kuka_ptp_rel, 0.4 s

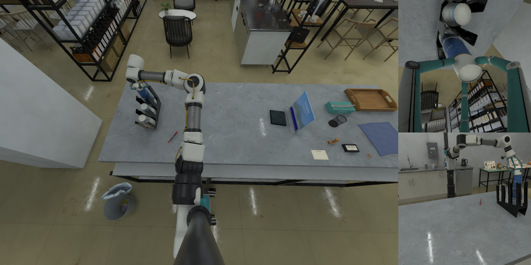R joints 20 112 -27 89 93 -60 5, 445 -827 1299, 37 -33 -87, 90 -10 42, 52, tips 0 -31 198, 29 16 199, -29 17 199. Torso joints 533. Base. Head -89 63. Camera -26 -77 2037, 1 -45 -89, -100 -2 0

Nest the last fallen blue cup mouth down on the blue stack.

PTP_REL {A1 -0.73, A2 -1.87, A3 -4.44, A4 -0.56, A5 -1.65, A6 5.15, A7 0.53}
GRIP(38.1)
SET_middle({middle_x 0.8, middle_y 1.1, middle_z 0.0})
SET_torso({t1 1.0})
